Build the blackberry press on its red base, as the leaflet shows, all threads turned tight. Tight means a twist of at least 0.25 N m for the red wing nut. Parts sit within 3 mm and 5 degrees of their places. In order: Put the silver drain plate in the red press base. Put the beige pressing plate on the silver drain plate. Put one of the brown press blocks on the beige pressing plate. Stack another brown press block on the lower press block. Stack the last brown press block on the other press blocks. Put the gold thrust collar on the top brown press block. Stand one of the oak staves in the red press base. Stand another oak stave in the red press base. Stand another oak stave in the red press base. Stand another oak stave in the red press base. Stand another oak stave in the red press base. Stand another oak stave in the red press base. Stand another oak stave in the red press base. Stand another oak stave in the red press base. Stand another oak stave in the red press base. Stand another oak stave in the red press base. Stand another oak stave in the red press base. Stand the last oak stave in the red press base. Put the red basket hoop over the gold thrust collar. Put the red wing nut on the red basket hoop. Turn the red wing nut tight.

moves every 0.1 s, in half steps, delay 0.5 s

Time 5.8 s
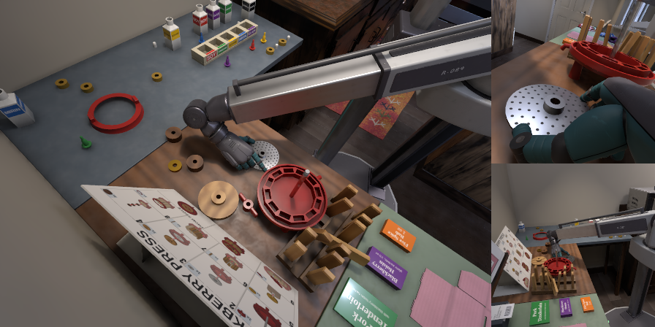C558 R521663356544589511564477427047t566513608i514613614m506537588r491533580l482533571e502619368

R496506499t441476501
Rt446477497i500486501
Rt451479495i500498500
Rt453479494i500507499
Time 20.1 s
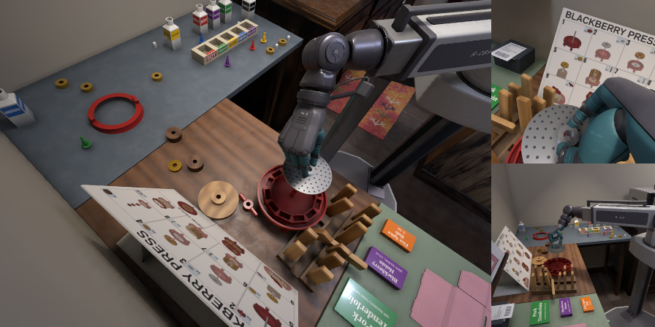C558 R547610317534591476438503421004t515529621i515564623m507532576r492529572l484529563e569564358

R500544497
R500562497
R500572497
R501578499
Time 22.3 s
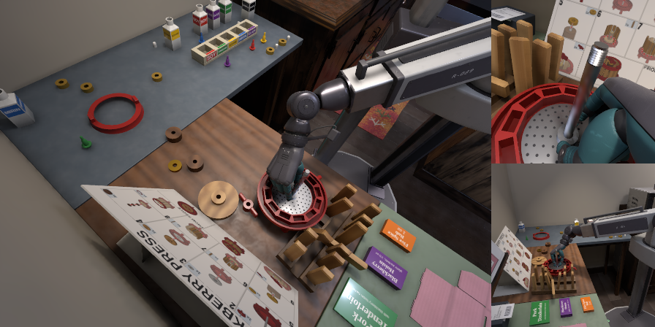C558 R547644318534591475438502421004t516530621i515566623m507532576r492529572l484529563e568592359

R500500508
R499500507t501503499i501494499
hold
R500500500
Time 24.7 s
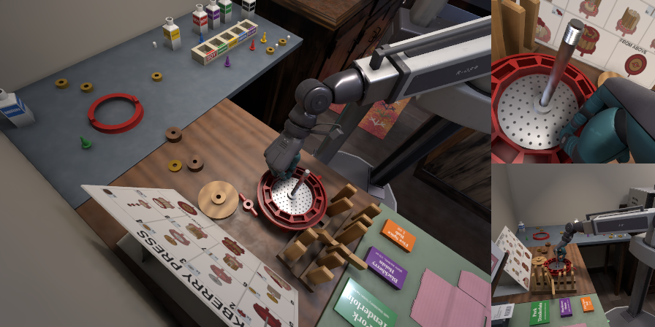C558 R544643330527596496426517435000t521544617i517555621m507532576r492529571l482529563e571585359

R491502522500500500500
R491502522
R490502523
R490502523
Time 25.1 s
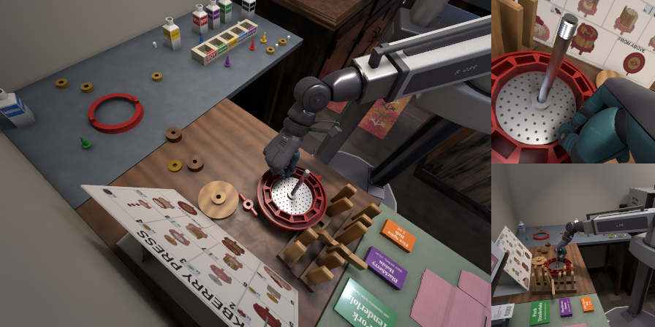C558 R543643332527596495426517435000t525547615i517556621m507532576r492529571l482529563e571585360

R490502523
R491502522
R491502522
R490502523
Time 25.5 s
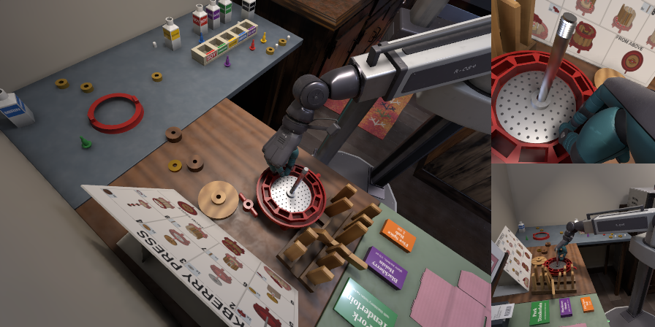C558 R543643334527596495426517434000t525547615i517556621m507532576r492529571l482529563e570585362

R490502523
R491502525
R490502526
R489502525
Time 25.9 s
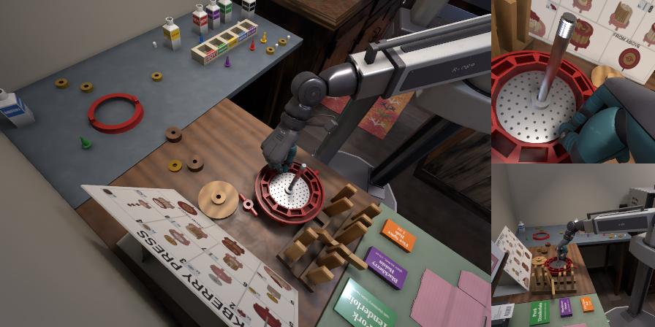C558 R542643336527596495427517434000t525548614i517557621m507532576r492529571l482529563e570585364

R489502525
R490502523
R490502523
R490502526
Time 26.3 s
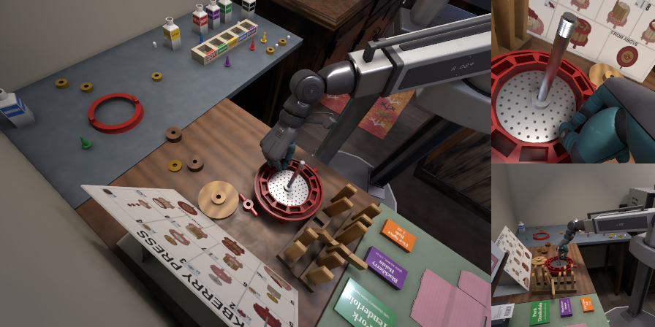C558 R541643338527596495427517434000t525548614i518557621m507532576r492529571l482529563e569585366

R490502526
R491502525
R490502523
R491502522
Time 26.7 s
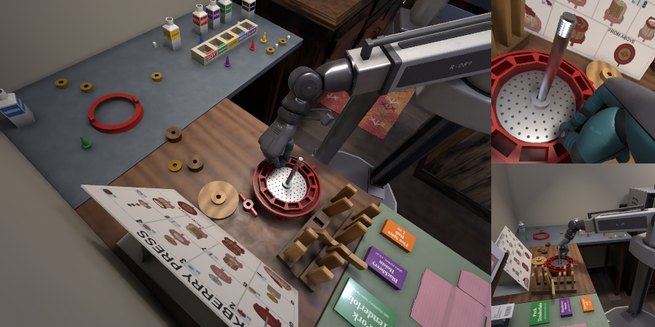C558 R540643341527596495427517434000t525548614i518557621m507532576r492529571l482529563e568585368

R491502525
R490502526
R490502526
hold
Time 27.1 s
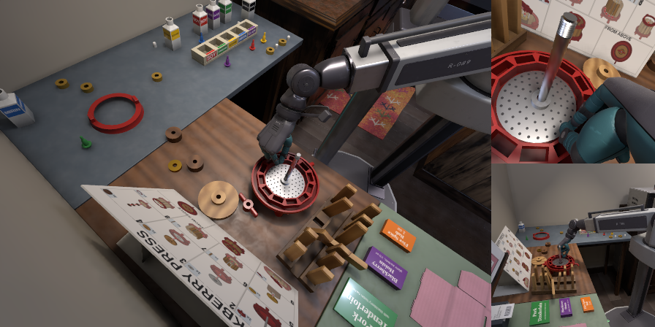C558 R539643343527596495427517434000t525548614i518557621m507532576r492529571l482529563e568585370

hold
hold
hold
R491502519
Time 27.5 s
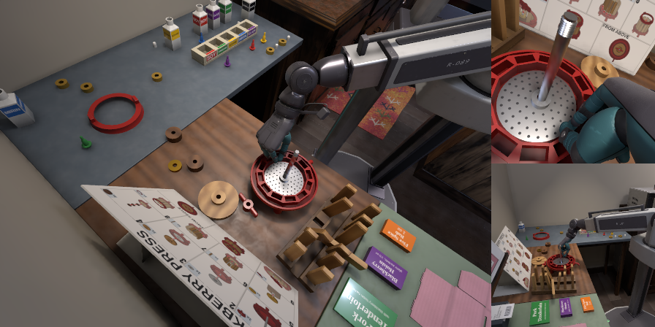C558 R539643346527596495427517434000t525549614i518557621m507532576r492529571l482529563e567585372

R489502528
R488502535
R486502539
R485502540
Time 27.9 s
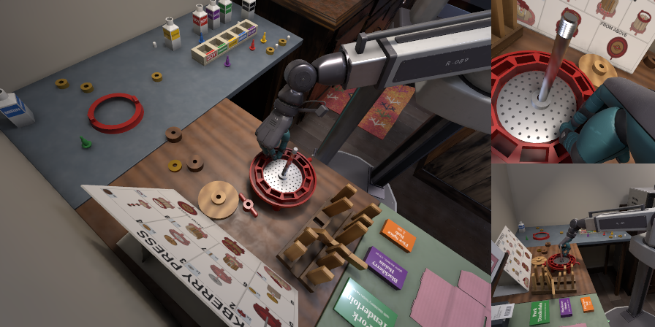C558 R538643347527596495427517434000t525548614i517557621m507532576r492529571l482529563e566585373

R486502539
R490502529
R495502517
R500502500
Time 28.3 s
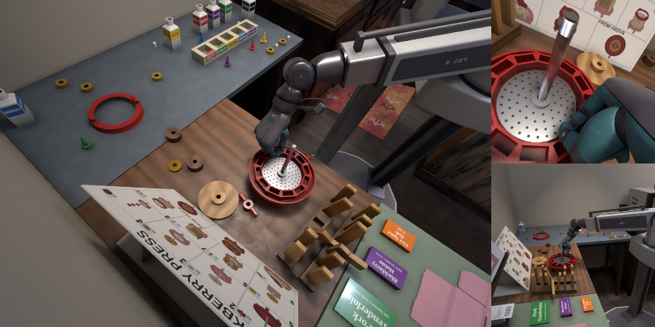C558 R537643350527596495427517434000t526549614i518557621m507532576r492529571l482529563e566585375

R502500489
R504486487
R501470490
R501462493
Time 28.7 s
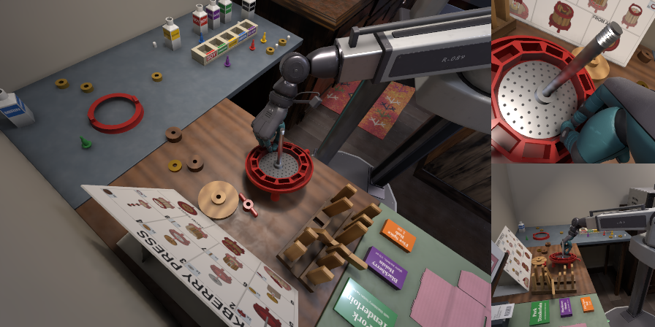C558 R536643355527596495427517434000t525550613i518559622m507532576r492529571l482529563e564585379

R500462494
R501478496
hold
hold
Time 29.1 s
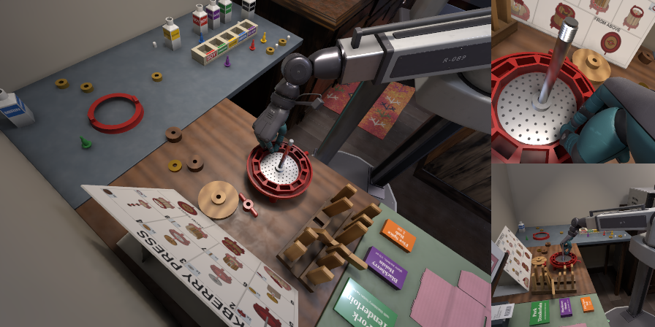C558 R536642353527596495426517435000t521545616i517556621m507532576r492529571l482529563e565584377

R482488484497500500500t499498502i499504501m500503507r500502505l500502505
R461484465493500499500t499492505i499508502m500503509r500502506
R442496448487502499500t498489504i498511502m500503509r500502506
R429506436484502499500t499488502i499511501m499503506
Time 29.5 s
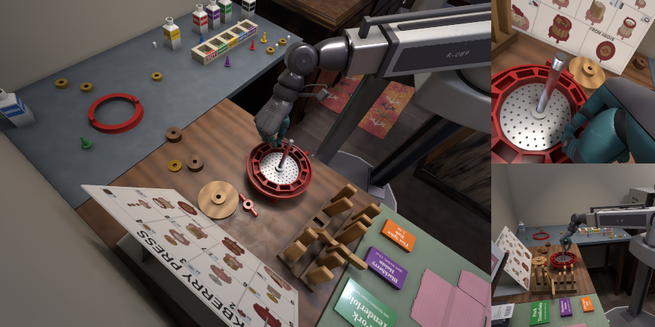C558 R537635352527596495426517435000t517541617i517554621m507532576r492529571l482529563e565578376

R426512433484502499500t500488501i499511501l500501502
R429516436486502501500t500488500i499511500l500502503
R427522434486502501500t500488500i500511500
R424526432484502499500t500489500i500511500
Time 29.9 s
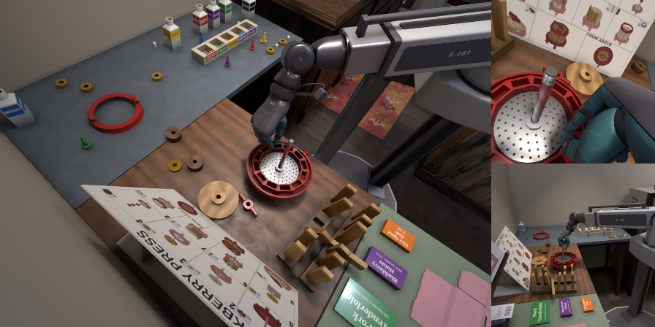C558 R534633350527596494426516434000t516540619i517556621m507533579r492530573l482530565e561577374

R424532432484500499500
R432540438486500501500
R452544457489502501500t500498500
R472540475490502502500
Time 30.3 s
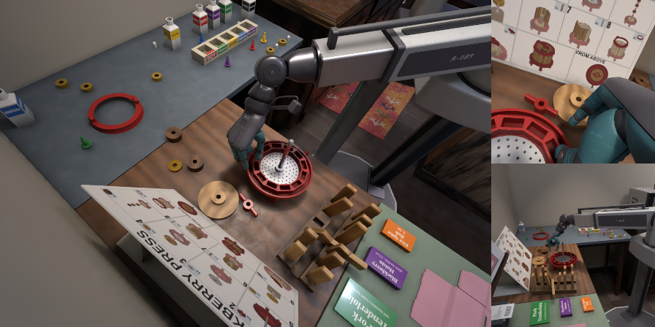C558 R517635334528594482426509434015t515524622i515572623m506536587r492531578l482531569e545582367

R489524488
R498510496
hold
hold
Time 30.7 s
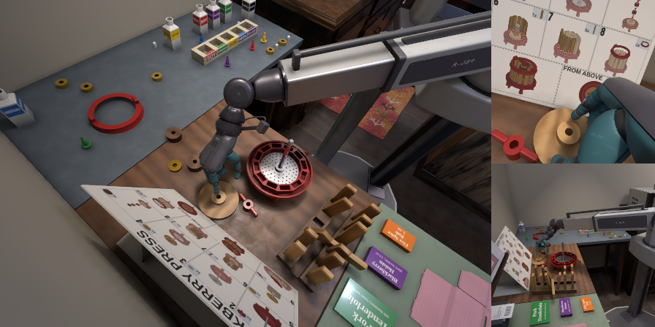C558 R501642320529592472426503433031t515513622i515582623m506537587r492531578l482532570e528591359

hold
hold
hold
hold
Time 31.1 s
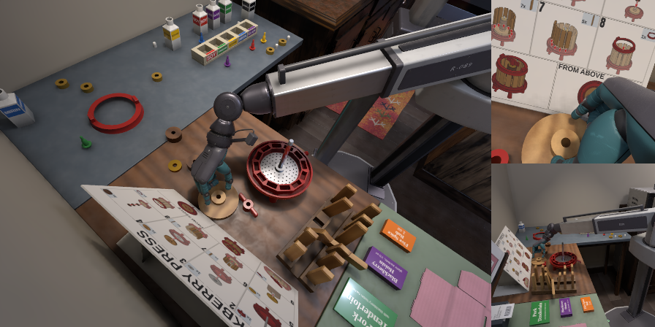C558 R497647317528590468425500433032t515513622i515582623m506537587r492531578l482532570e525598357

hold
R499510499t500504500i500499500
R499522499t500505500i500498500
R499524499i500498500
R501520499i500497500
R501512499i500497500
R500504497i500497500
R500500497501500499500t500501500
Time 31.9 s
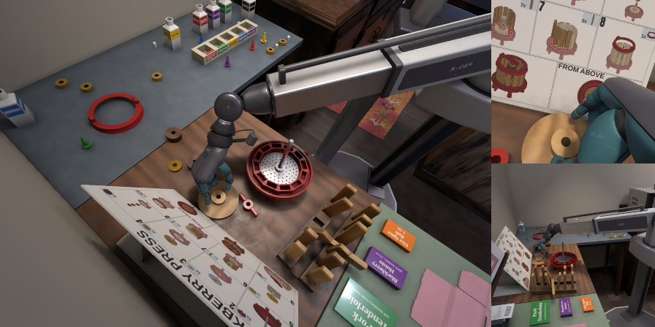C558 R497648317528591468425500433031t515513622i515582623m506537587r492531578l482532570e525599357

Rt500502500i500497500
Rt500503500i500496500
Ri500494500
Rt500504500i500493500
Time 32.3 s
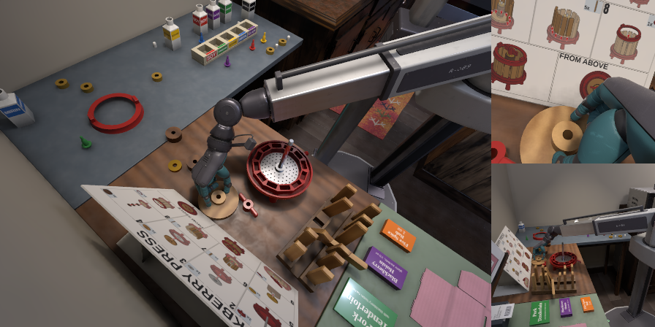C558 R497652317528590468425500433025t515517622i515579623m506537587r492531578l482532570e525602358

Rt500504500i500493500
Rt500499500i500493500
Rt500505499i500493499m500500499
Rt501516496i502484497m501498496r500499496l501499497
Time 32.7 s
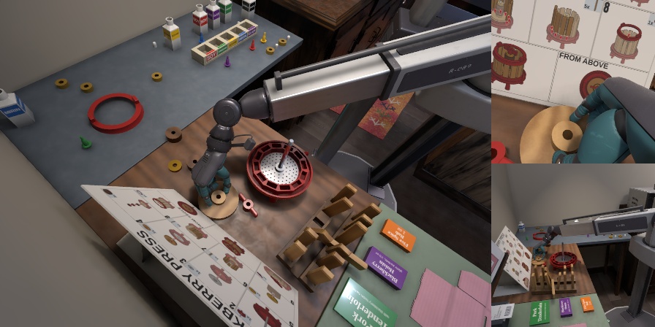C558 R497653317529590468425500433022t515519622i516575623m506537587r492531578l482532570e524602357

Rt502527492i503476494l501499496
Rt502528491i504475493m500498496r500499496l502499496
Rt502528491i504473493m500498496r500499496l502499496
Rm500498496r500499496l502500496
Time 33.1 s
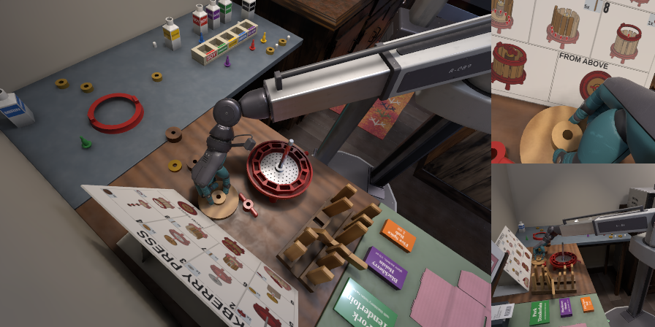C558 R497652317529590468425500433018t515520622i515569623m506537587r492531578l482532570e524602357

Rt503527491m500499496r500499496l501499496
R501482499m500499496r500499496l501499496
R501462499i504475493m500499496r500499496l500499496
R503436500500498500500i504476493m500499496r500499496
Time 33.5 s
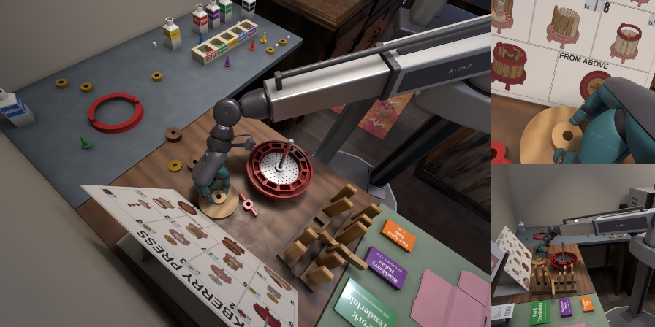C558 R497653317529590468425500433015t515521622i515567623m507535584r492531575l482531567e524602357

R504416501500496500500i504476493m500499496r500499496
R510406504500494500500m500499496r500499496l500501499
R517404505500494500500
R525402509499494499500m500500497r500500497l500501499
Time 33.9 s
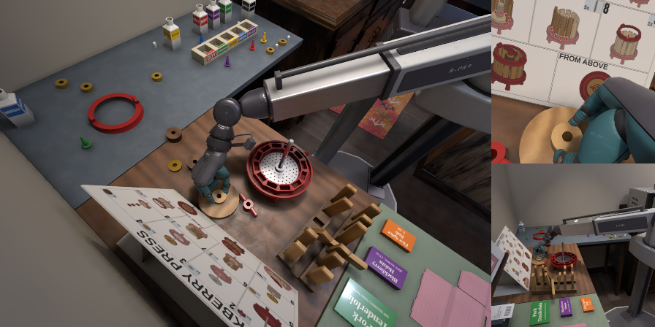C558 R497652317529590468425501433014t515520622i515566623m506533579r492529572l484530562e524601357

R533406514499492499500
R545414522500492500500
R555424525500494500500m500501498r500501498
R565438529500494500500
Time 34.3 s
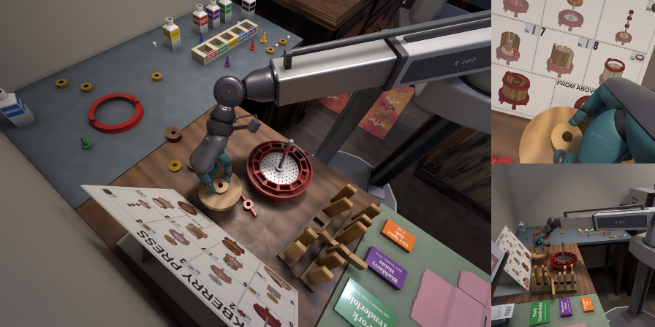C558 R498634318529591469427500431014t515520622i515566623m507532574r492528567l483530558e525586358

R573452533499492499500
R577464537499492499500
R583474540501494499500
R586482539501494499500
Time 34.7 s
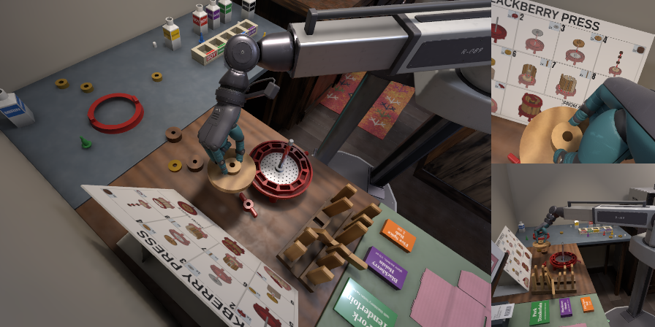C558 R506614321531591471431500428013t515521622i515566623m507532571r492528565l483531557e531569362

R580492537500494500500
R561510528499494499500
R538522518500496497500
R516518506
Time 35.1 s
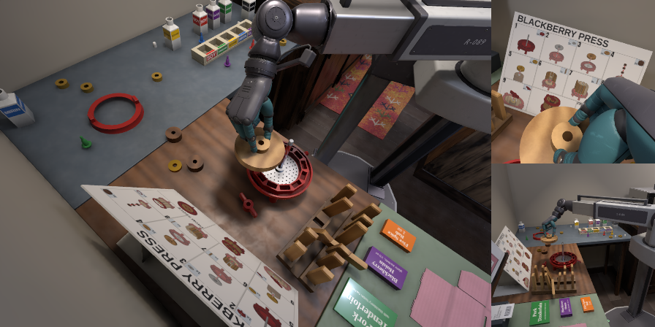C558 R521603329532590471434499425014t515521622i515566623m507533570r492529564l483531557e545559369

hold
R500502497
hold
hold
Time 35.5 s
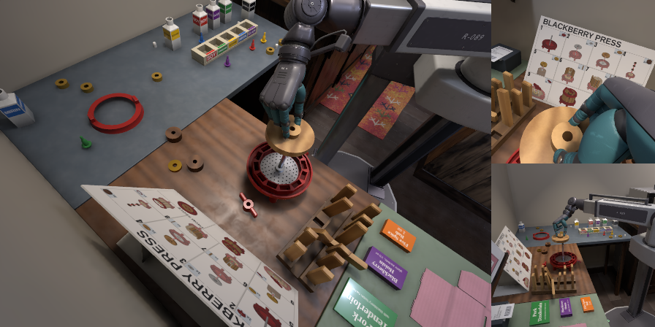C558 R537601337532591473437499422014t515521622i515566623m507533570r492529564l483531557e561558376

hold
R500502497
R500506497501498499500
R498508496
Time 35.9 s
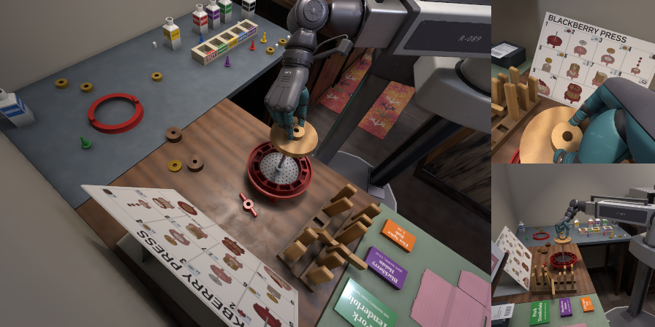C558 R540604338534590473438500422014t515521622i515566623m507533570r492529564l483531557e562560377

R498510496501500499500
R500510497
R499510499
R499510499
hold
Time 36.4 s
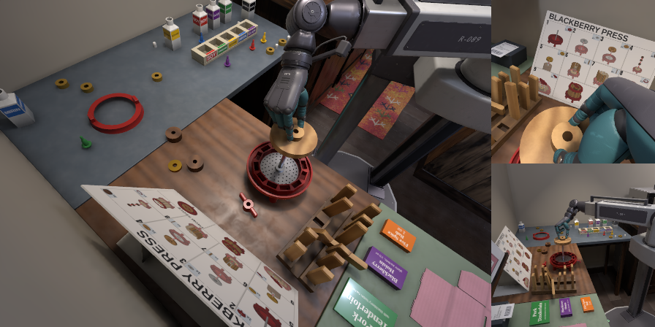C558 R540604338534590474438500421014t515521622i515566623m507533570r492529564l483531557e562561376

hold
hold
R501520499
R501542499
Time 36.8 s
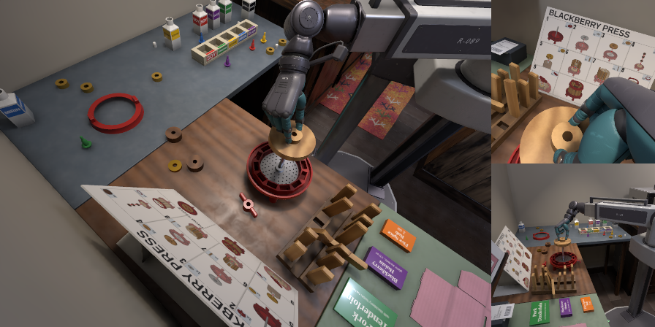C558 R540607338535590474438501421014t515521622i515566623m507533570r492529564l483531557e561562376

R501558499
R500566497
R500570497
R501568499
R501562499501502501500
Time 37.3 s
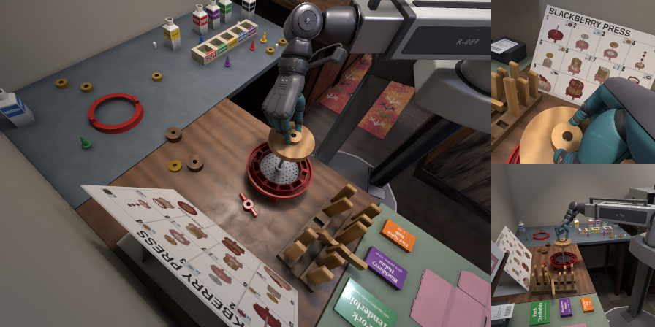C558 R540609338535590474438501421014t515521622i515566623m507533570r492529564l483531557e561564376

R501550499
R501536499
R501524499
hold
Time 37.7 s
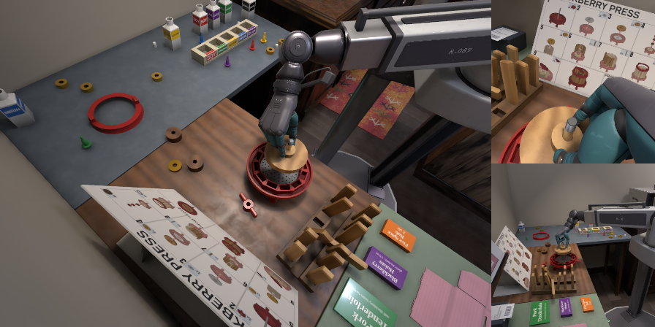C558 R540624338535590474438501421014t515521622i515566623m507533570r492529564l483531557e561576376

R500502497
hold
hold
R501502499t502514497i502487498
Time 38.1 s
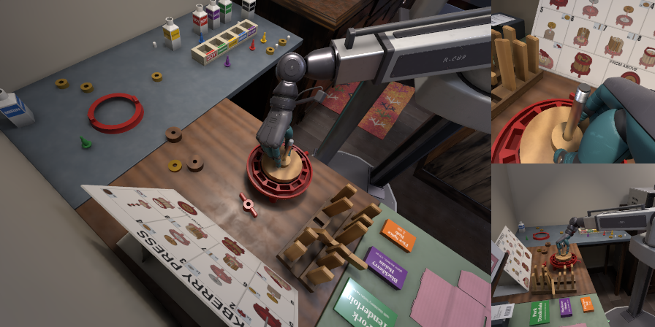C558 R540635338534590474438501422014t515521622i515567623m507533570r492529564l483531557e561586376

Rt499500500i500499500r500500501
Rt500499500i500501500r499500500
Rr500500499
R500500497t500499500i500501500r500500499
hold
Rt500495500i500505500m500500501r500500501
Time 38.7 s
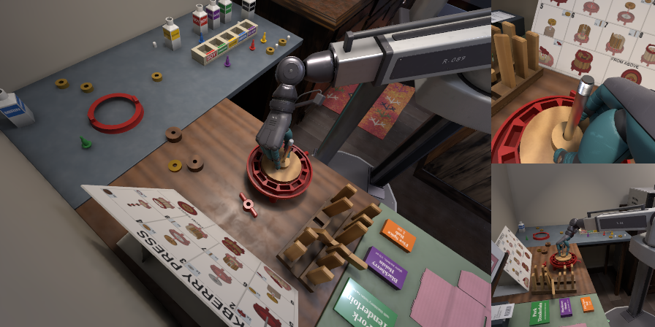C558 R540637338534590474438501422015t515520622i515568623m507533570r493529565l483531557e561587376

R499498499t500493500i500511500m500502505r500500503l500500502
R488484505500504500500t500489500i500512500m500501510r499502509l500500509
R472472513500512500500t500490500i500512500m500502512l500500506
R445482526500522500500i500509499r499501506l500501509
R417500536500530500500t500498500m500501503r500500504
R406512539500534500500t500501500m499501504r500501503l500501505
R406518539500536500500t500502500r500501503
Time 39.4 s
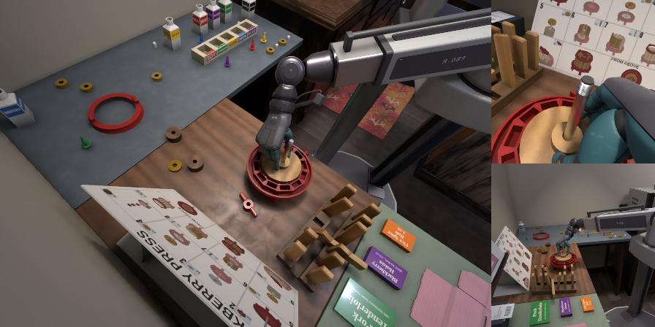C558 R540637338534590474438501422023t515515622i515574623m507533572r493529566l483531557e561587376

R406520539501536501500l500501502
R403520539500536503500m500501502l500501502
R403520539500536503500
R403520539501536501500
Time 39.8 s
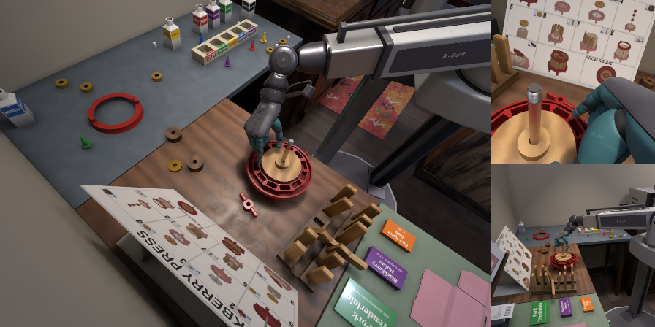C558 R528633344530590469427501432039t515506622i515586623m507535583r492530575l483531567e555584381

R404518538501536501500
R406520539503536503500
R406520539503536503500l500500501
R406520536501536501500
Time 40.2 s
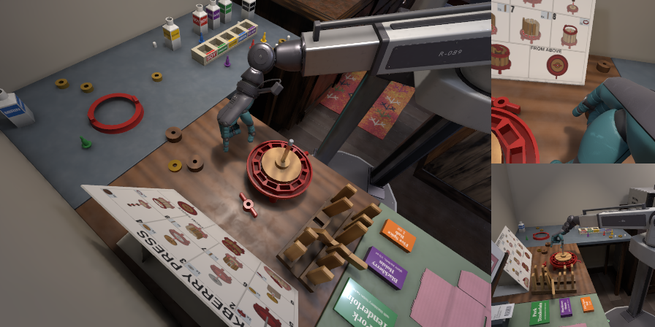C558 R506637352521590461411501454038t515508622i515587623m506536586r492531578l482532569e543588386

R410520535501536501500
R414524533503534503500
R435524525502528504500
R457524515500520503500
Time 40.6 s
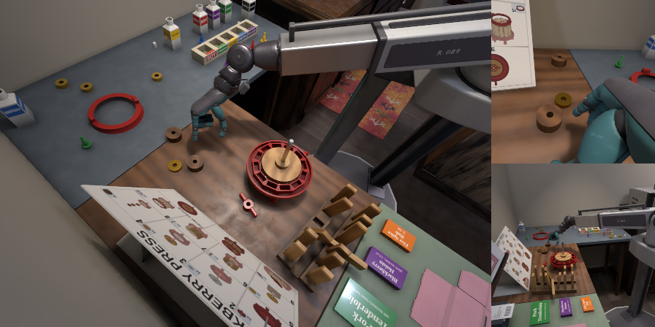C558 R485642361510590458402501479039t515508622i515587622m506536587r492531578l482532570e530592390

R478514507501512501500
R493504499
hold
hold
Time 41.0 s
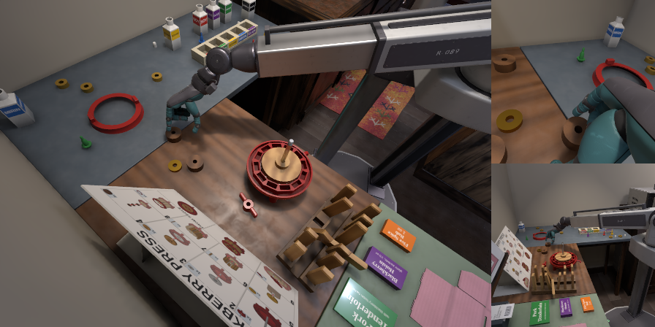C558 R464646370499590457400501505039t515508622i515587622m506536587r492531578l482532570e517597391

R501512499i500499500
R501524499t500503500i500496501
R501526499i500495501
R501524499t500503500i500494500
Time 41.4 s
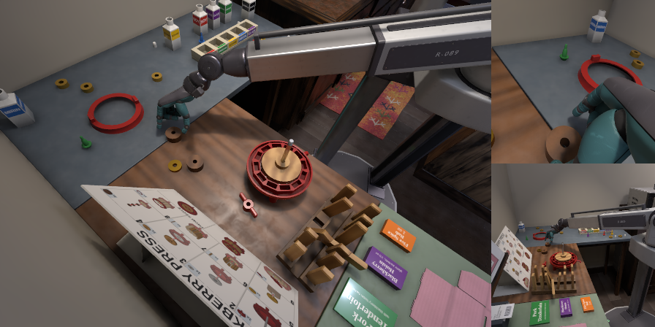C558 R458650372494590457401500515039t515508622i515587622m506536587r492531578l482532570e513600391

R501514499t500502500
Ri500496500
Rt500502500i499495500
Rt500503500i499494500
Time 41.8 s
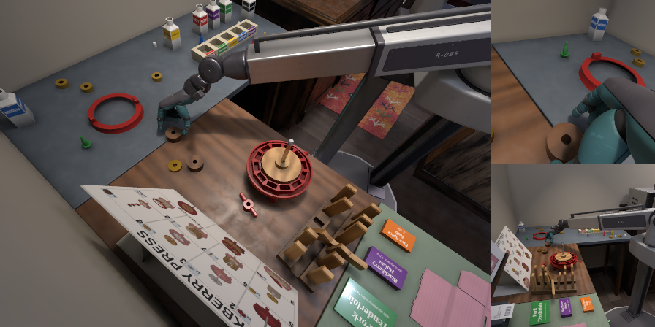C558 R458652372494590458401500515038t515508622i515587623m506536587r492531578l482532570e513602391

Rt500504500
Rt500504500i500495500
Ri501496500
Rt501511498i502488499m500499496r500499496l501500498
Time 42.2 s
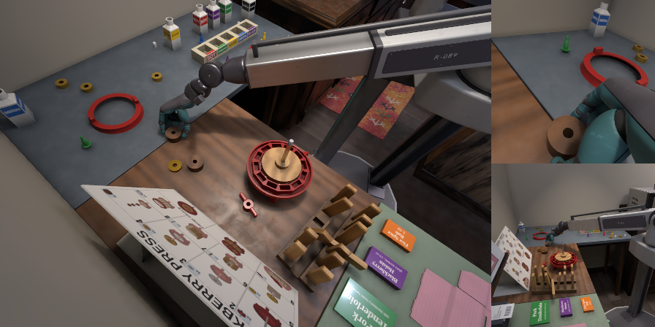C558 R458656372494590458401500515031t515512622i516580623m506536587r492531578l482532570e513605391

Rt502520496i503480497m500498496l501499496
Rt501521495i502478496m500498496r500499496l502499496
Rt502523494i502476495m500498496r500499496l502499496
Rm500498496r500499496l502500496
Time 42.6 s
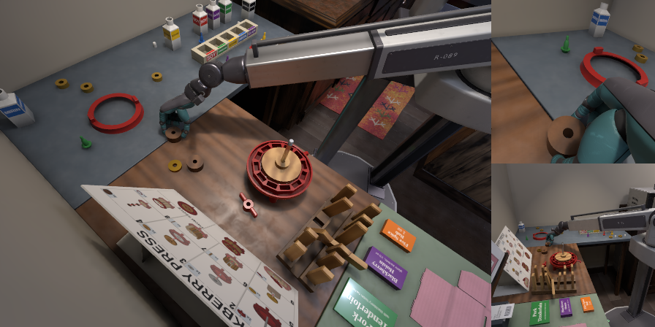C558 R458656372494590458401500515027t515514622i515575623m506536587r492531578l482532570e513605391

R503496497m501499496r500499496l501499496
R510482495500496500500m501499496r500499496l501499496
R521466489500490500500m500499496r500499496l500499496
R541452481500482500500m500499496r500499496
R562446473500474500500m500499496r500499496
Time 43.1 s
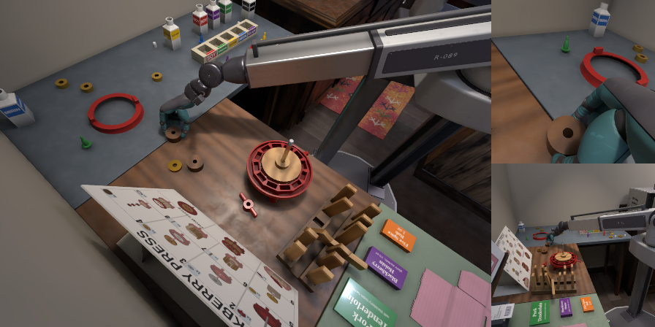C558 R458656372494590458401500515023t515516622i515573623m506534582r492530575l483531566e513605391

R572442468500470500500m500499496r500499496l500501499
R576444466500470500500
R579444463500470500500m500500497r500500497l500501499
R580444462499470499500
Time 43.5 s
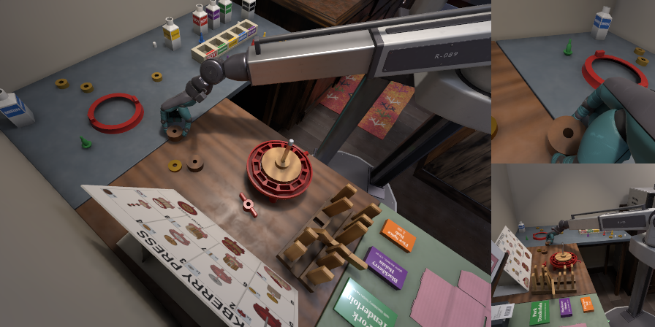C558 R460652371495590457401500511022t515516622i515573623m507533577r492529570l484530560e514602391

R582448463499470499500
R577448465499472499500
R561458471500472497500t501522495m500500499r500501498
R548468476501472499500
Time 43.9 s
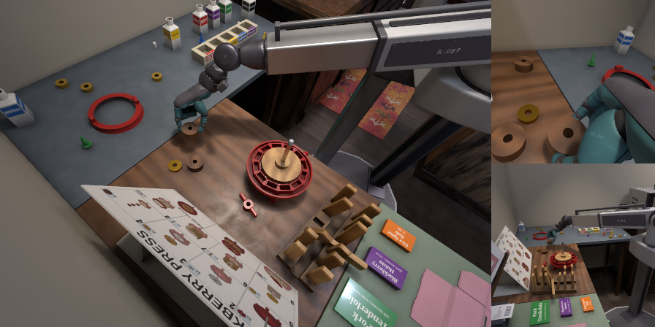C558 R473642366502590458400500493022t515516622i515573623m507532573r492528567l483530558e525591390

R557464473500474500500
R572456468499478499500
R582450463499476499500
R583450462499472499500
